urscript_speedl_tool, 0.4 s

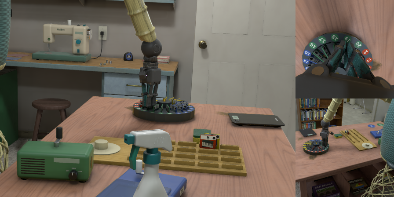R 25 437 1947, 0 100 0, -71 0 70, 8. Base. Camera 1271, 1 21 98, 100 -4 0

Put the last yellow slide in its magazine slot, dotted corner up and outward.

speedl(in_tool([0.036, -0.137, -0.100, 0.00, -0.01, -0.57]), a=5)
rq_move(235)
set_base([0.000, 0.000, 0.000])
